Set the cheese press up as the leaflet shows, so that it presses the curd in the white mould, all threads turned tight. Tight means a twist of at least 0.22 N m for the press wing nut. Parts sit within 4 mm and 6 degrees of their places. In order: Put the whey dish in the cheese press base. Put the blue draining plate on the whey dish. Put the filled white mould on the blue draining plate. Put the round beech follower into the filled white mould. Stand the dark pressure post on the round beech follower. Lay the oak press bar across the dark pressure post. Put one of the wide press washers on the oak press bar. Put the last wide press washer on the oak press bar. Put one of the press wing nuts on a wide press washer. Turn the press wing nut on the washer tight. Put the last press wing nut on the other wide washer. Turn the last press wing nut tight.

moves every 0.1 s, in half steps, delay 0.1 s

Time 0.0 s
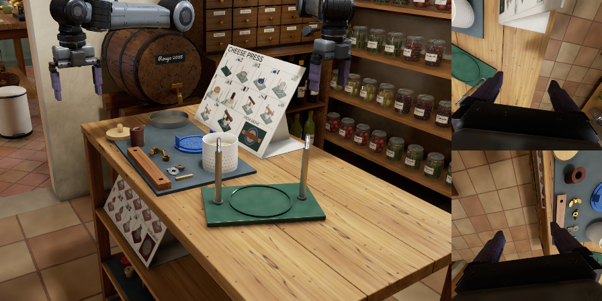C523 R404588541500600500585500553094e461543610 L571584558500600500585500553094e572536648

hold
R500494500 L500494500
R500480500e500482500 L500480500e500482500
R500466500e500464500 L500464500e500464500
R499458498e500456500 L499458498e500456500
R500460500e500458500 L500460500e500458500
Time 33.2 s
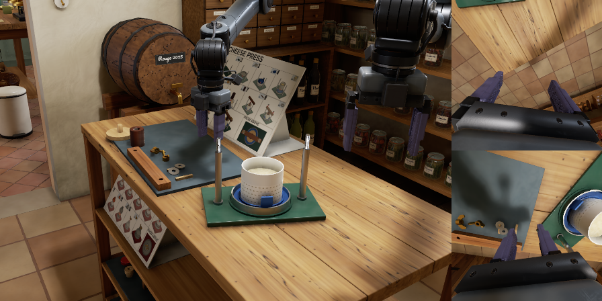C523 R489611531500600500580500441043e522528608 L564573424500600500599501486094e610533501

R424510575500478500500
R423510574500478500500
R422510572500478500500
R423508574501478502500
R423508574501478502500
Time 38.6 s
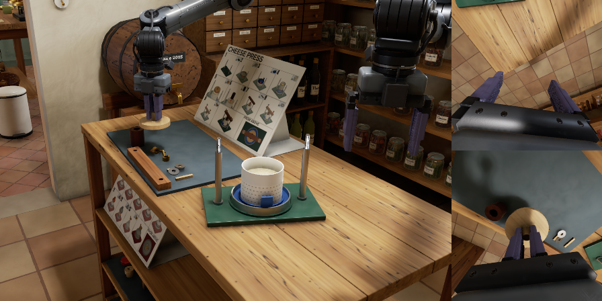C523 R450612567500600501595500470017e508525616 L564573424500600500599500486094e610533501

R576490425500526500500
R578488424500526500500
R578488424498526501500
R576490425498526501500
R576490425500526500500
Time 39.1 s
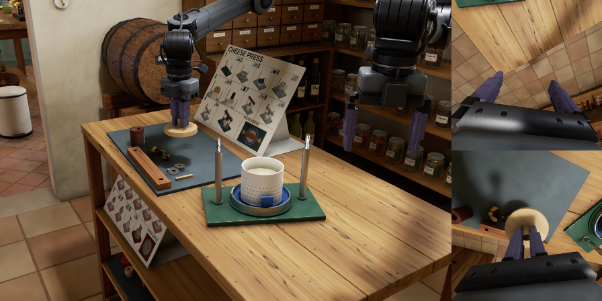C523 R472609546500600501584501446017e522528610 L564573424500600500599500486094e610533501

R576488425500526500500
R578488424500526500500
R578490424499526498500
R576490425497526499500
R576490423498528501500
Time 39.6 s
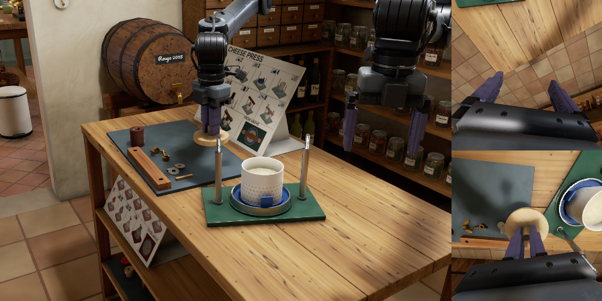C523 R493606524500600501568500426017e522529607 L564573424500600500599500486094e610533501

R576492425500528500500
R578496424500526500500
R580498421499526498500
R571498428499524498500
R564498437500522500500
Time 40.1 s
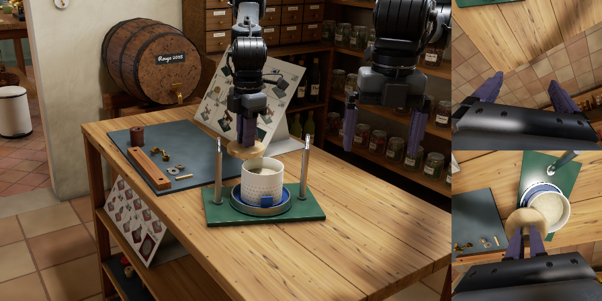C523 R515605503500600501546501411017e517532593 L564573424500600500599500486094e610533501

R543498459500514500500
R517498482
R504500499
hold
hold
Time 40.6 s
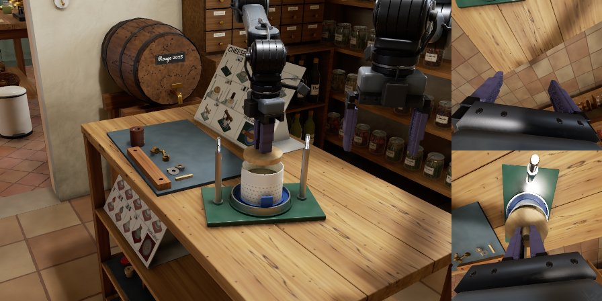C523 R523605496500600501539501408017e517533584 L564573424500600500599500486094e610533501

R500510500
R502526499500502500500
R501532497
R499530498
R500526500
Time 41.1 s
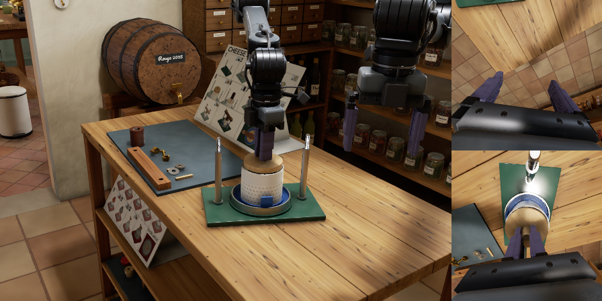C523 R523610495500600501538501407017e517533583 L564573424500600500599500486094e610533501

R500524500
R500524500
R500524500
R500516500
R500506500
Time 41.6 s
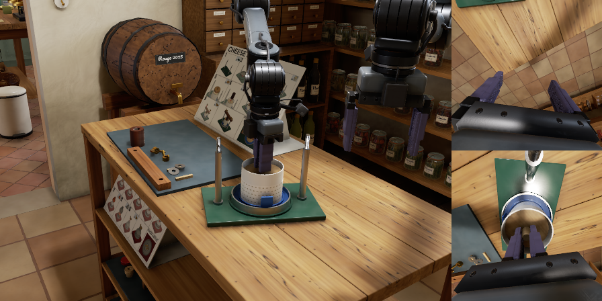C523 R523617495500600501538500407017e518533581 L564573424500600500599500486094e610533501

hold
hold
R501504502500500500517
hold
hold
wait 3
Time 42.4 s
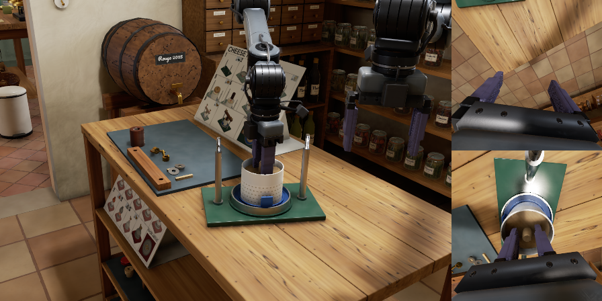C523 R523618495500600501538500407034e518533581 L564573424500600500599500486094e610533501

R498492501
R494462506500498500500
R483438518500494500532
R459452541500486500500
R436478561501478502500
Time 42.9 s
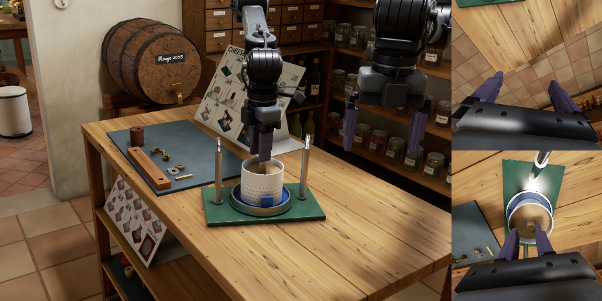C523 R520608498501600500541500409034e517533585 L564573424500600500599500486094e610533501

R425494573501476502500
R423504574500476500500
R425510573502476499500e508490550
R425510573502476499500e505490542
R424510571500476500500e510490537
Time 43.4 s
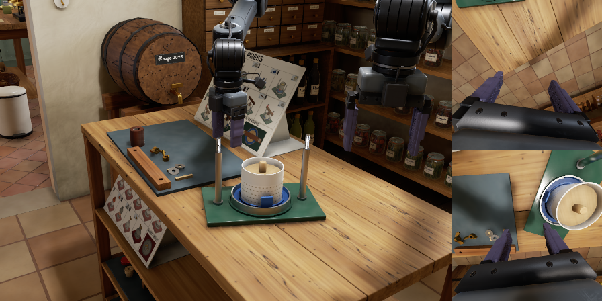C523 R499608518500600501561500421066e518530602 L564573424500600500599500486094e610533501

R426510570500476500500
R427512572500476500500
R425512573500476500500
R425510573501474502500
R424510571501476502500
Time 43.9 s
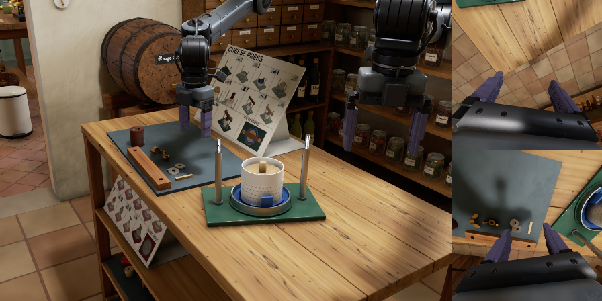C523 R478611539500600500578500438066e521528609 L564573424500600500599500486094e610533501

R425510573500476500500
R425510573500476500500
R424510571502476499500e450490521
R424510571502476499500e442488523
R424510571500476500500
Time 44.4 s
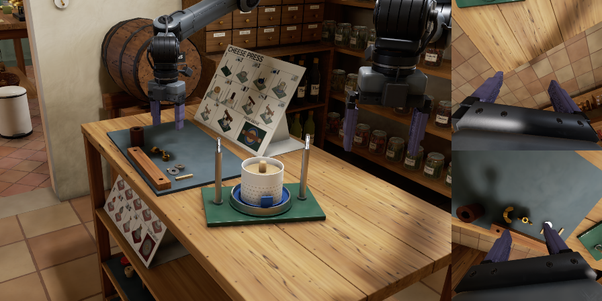C523 R457614559500600500591500458066e512526614 L564573424500600500599500486094e610533501

R427510572500476500500
R424510571500476500500
R426508568500476500500
R434508563500478500500
R448506553500482500500
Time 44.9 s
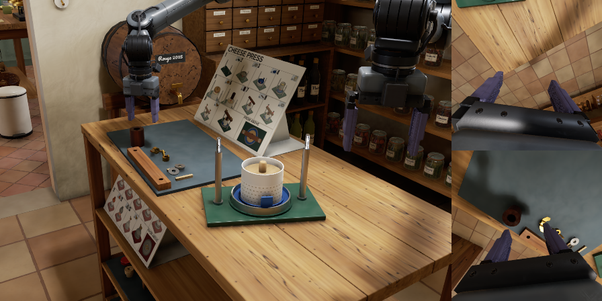C523 R437617579500600500598500481066e496521621 L564573424500600500599500486094e610533501

R471504528
hold
hold
R500500500
R498506501
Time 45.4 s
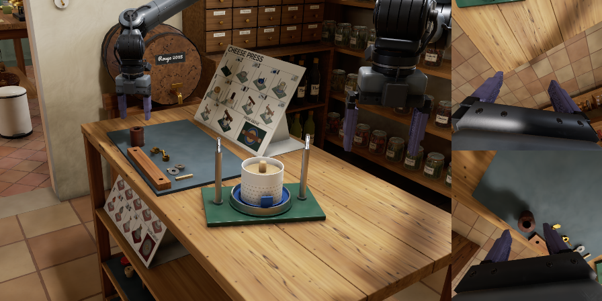C523 R432618584500600500599500487066e490518622 L564573424500600500599500486094e610533501

R501526502
R504546501
R502548499
R500540500
R500536500
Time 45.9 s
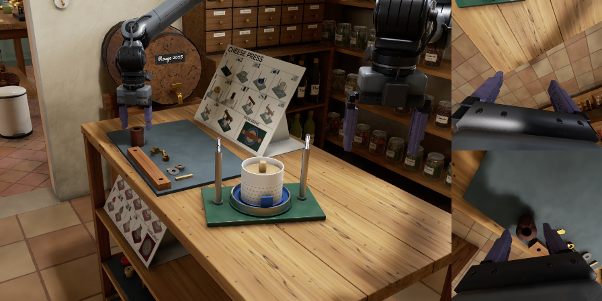C523 R432627584500600500599500486066e489519619 L564573424500600500599500486094e610533501

R500534500
R500520500
hold
hold
hold
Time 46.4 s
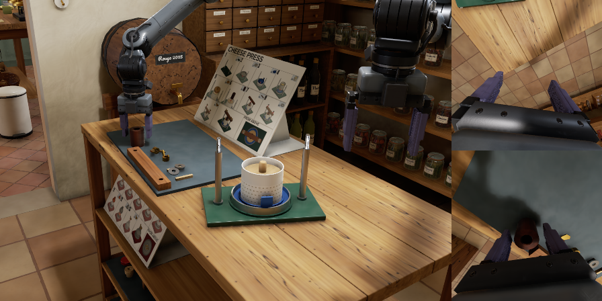C523 R432633584500600500599500486066e487520616 L564573424500600500599500486094e610533501

R499500498501500502467
hold
hold
hold
hold
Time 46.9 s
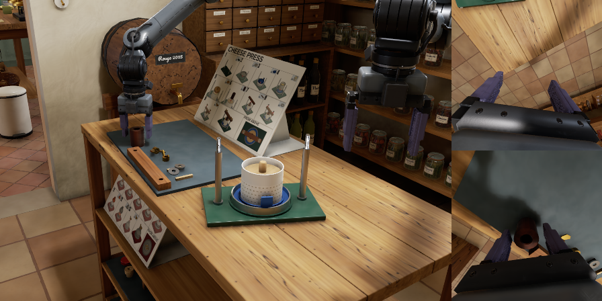C523 R432633584499600501599501486061e488520616 L564573424500600500599500486094e610533501

hold
hold
hold
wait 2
R513468487500506500500
R527440474500512500500
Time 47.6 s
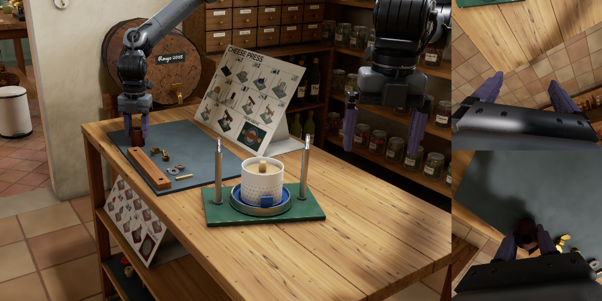C523 R432632584500600501599501486042e488520616 L564573424500600500599500486094e610533501

R547444457500522500500
R564458439499532498500e569524492
R573470428499536498500
R573478428500536500500
R574478430500538500500
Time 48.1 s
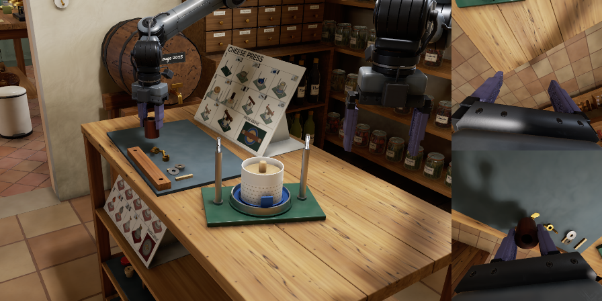C523 R448619569500600500592500461042e503524618 L564573424500600500599500486094e610533501

R576478429500538500500
R573480428500536500500
R573480428500536500500
R573478428500536500500
R574478430500536500500
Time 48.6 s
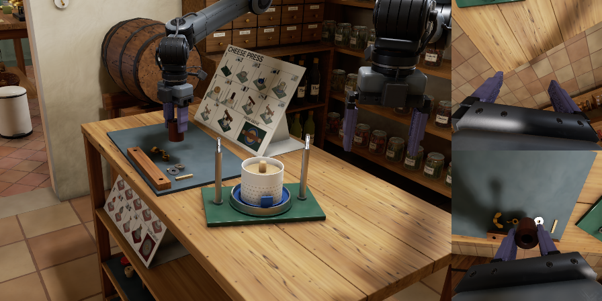C523 R468613549500600501572501431042e521528610 L564573424500600500599500486094e610533501

R572478430500536500500
R572478430500534500500
R572478430500534500500
R572478430500536500500
R573478428498536501500
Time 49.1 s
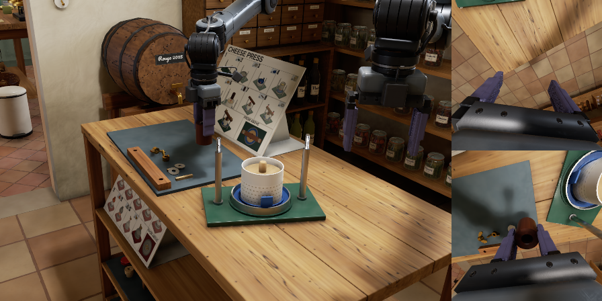C523 R489607529500600501544501410042e525529608 L564573424500600500599500486094e610533501

R573480428499536498500
R572478430499536498500
R573478428500534500500
R574482430500534500500
R572486430500536500500
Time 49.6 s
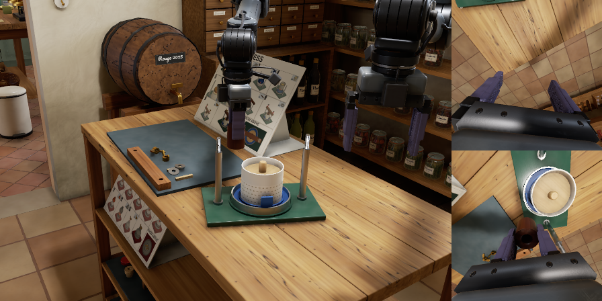C523 R509601509500600501511501401042e519531599 L564573424500600500599500486094e610533501

R566490437499532498500
R554496447499526498500
R532500469500516500500
R511500490
hold
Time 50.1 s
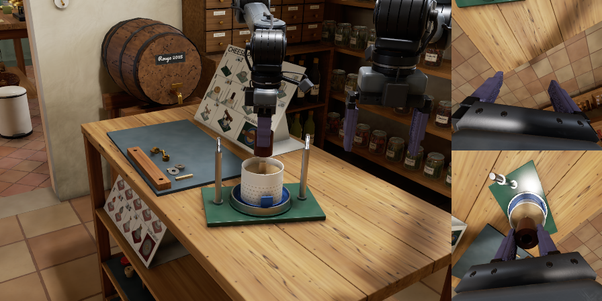C523 R523599495500600501487501401042e518533584 L564573424500600500599500486094e610533501

hold
R500520500
R500538500
R502538499
R502532499
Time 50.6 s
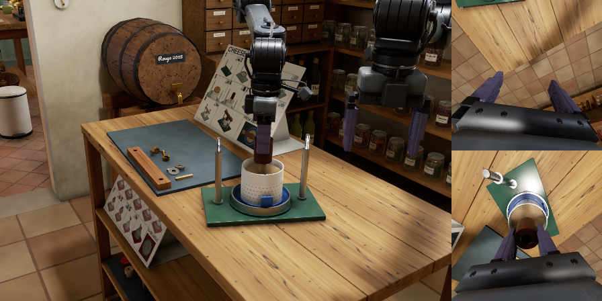C523 R523605496501600501487501401042e519533584 L564573424500600500599500486094e610533501

R500530500
R498528501
R500516500
R500504500
hold
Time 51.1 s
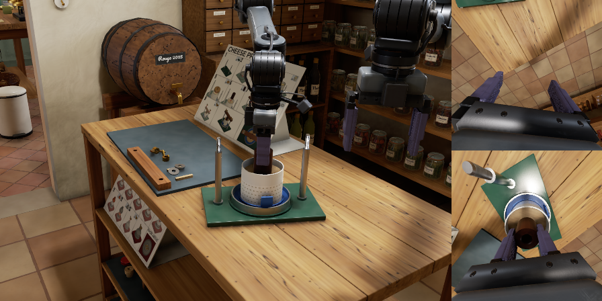C523 R523611495501600501487501401042e520533582 L564573424500600500599500486094e610533501

hold
R500504500500500500518
hold
hold
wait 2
R500498500
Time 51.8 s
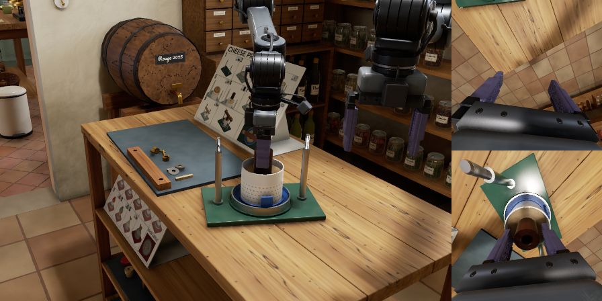C523 R523611495501600501487501401060e520533582 L564573424500600500599500486094e610533501

R498478501500498500500
R493446504500496500500
R474438517500482500500
R446456534500458500500
R426480545500442500500
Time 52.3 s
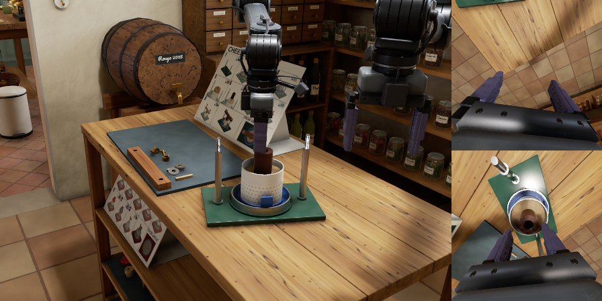C523 R519601498501600500498500400060e518533586 L564573424500600500599500486094e610533501

R419498549500438500500
R417512550500436500500
R417522550501436502500
R419528549501436502500
R420532551500436500500e489498510
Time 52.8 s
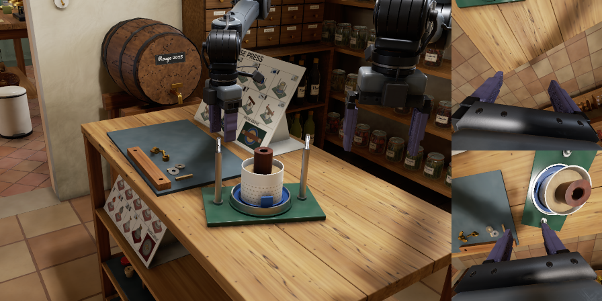C523 R496603512500600500556501417060e520532597 L564573424500600500599500486094e610533501

R419532549500436500500e477498507
R417532550500438500500
R419532549500438500500
R419530549500436500500
R417530550500436500500
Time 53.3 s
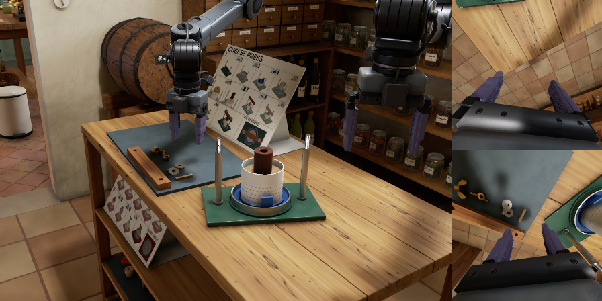C523 R474612526500600500594500465060e513531600 L564573424500600500599500486094e610533501

R417532550500438500500
R419532549500438500500
R419530549500436500500
R423530546500440500500
R431526541500446500500
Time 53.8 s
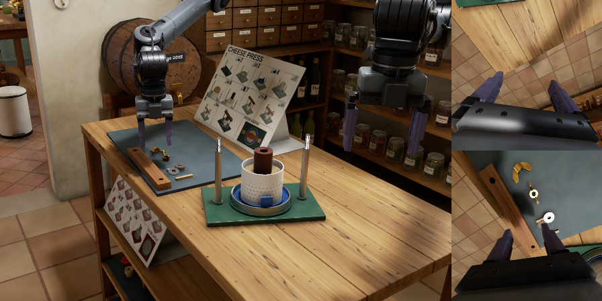C523 R451621540500600500597500526060e490526604 L564573424500600500599500486094e610533501

R453518530500462500500
R480508515500484500500
R497502503
hold
hold
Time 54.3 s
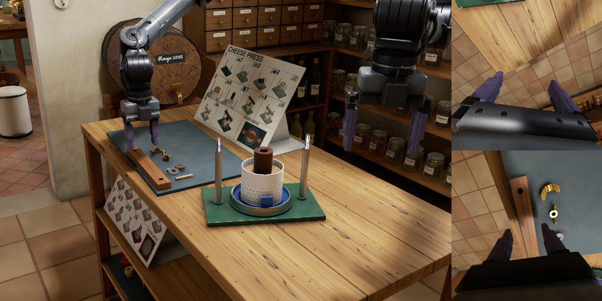C523 R443624545500600500588500547060e480521604 L564573424500600500599500486094e610533501

R500526500
R502550499500498500500
R503550497
R502542499
R501538502
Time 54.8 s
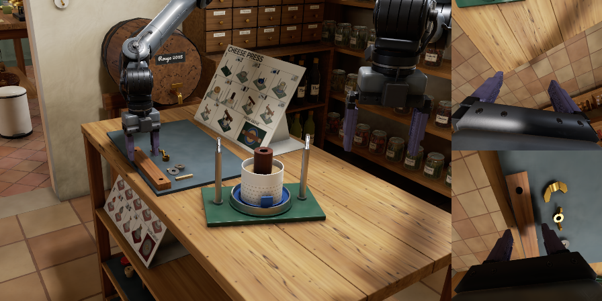C523 R443634545500600500588500548060e480522600 L564573424500600500599500486094e610533501

R500532500
R499518498
hold
hold
hold
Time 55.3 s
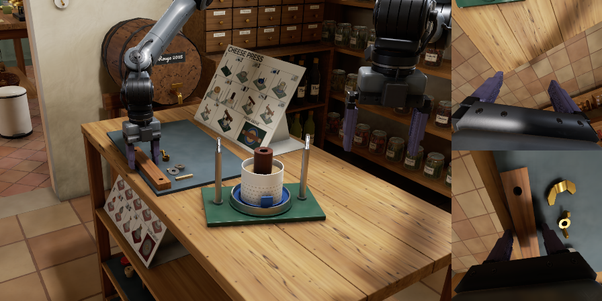C523 R443639545500600500588500548060e480523595 L564573424500600500599500486094e610533501

R500500500501500502466
hold
hold
hold
hold
hold
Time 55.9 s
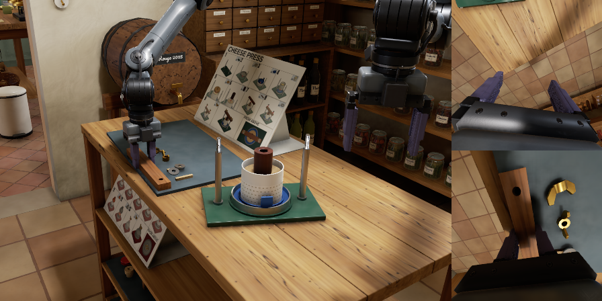C523 R443639545499600500588501548035e480523596 L564573424500600500599500486094e610533501

hold
hold
R505466496499504498500
R514432491499508498500
R529428486500518500500
R546442474500530500500
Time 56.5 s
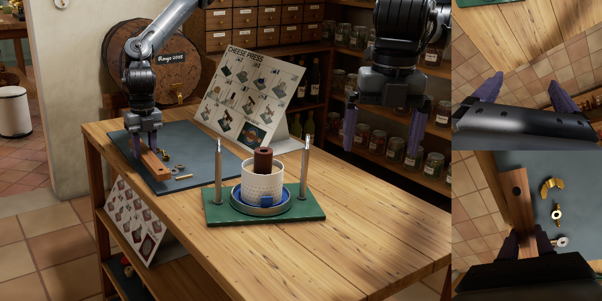C523 R445630544499600500590501544035e481523601 L564573424500600500599501486094e610533501

R555454469500534500500
R555460469500536500500
R553464470500536500500
R555464469500534500500
R555464467500534500500
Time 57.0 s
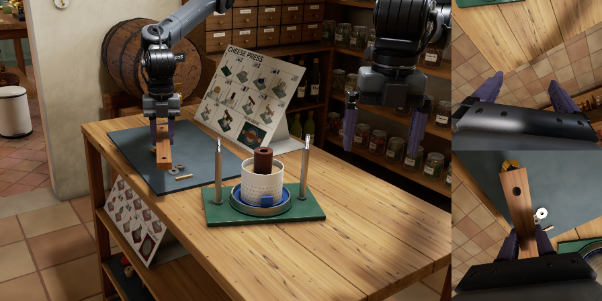C523 R460617536499600500599501511035e494526605 L564573424500600500599500486094e610533501

R555464469500536500500
R555464469500536500500
R555464469500534500500
R553464468500534500500
R555464467500534500500
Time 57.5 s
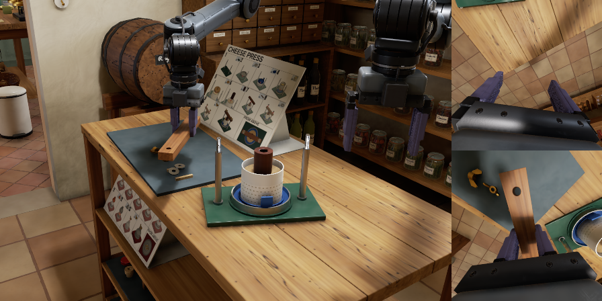C523 R475607527499600500597501477035e511530601 L564573424500600500599500486094e610533501

R555464469500534500500
R555464469500536500500
R555464469500534500500
R555464469500534500500
R553466470500534500500
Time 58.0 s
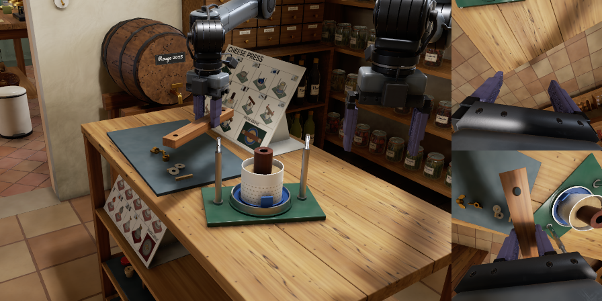C523 R491597518499600501584501446035e522531599 L564573424500600500599500486094e610533501

R555468469499534498500
R555472467500536500500
R555480469500536500500
R553488470498534501500
R555494467498534501500
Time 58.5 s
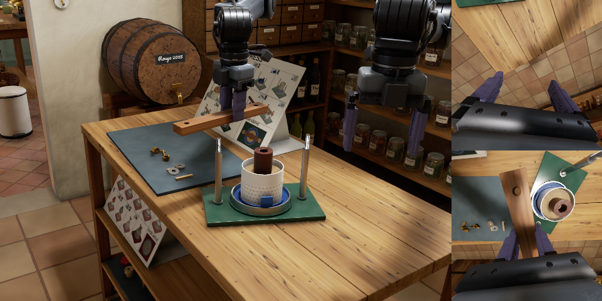C523 R506590510500600501561501420035e523531597 L564573424500600500599500486094e610533501

R555498467500534500500
R553498470499534498500
R555498469499534498500
R555498469500534500500
R553500470500534500500
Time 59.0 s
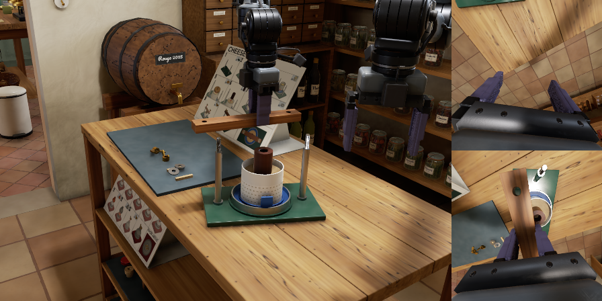C523 R521589501501600501531501405035e519532591 L564573424500600500599500486094e610533501

R548500474500530500500
R529498484500518500500
R509498495
hold
hold
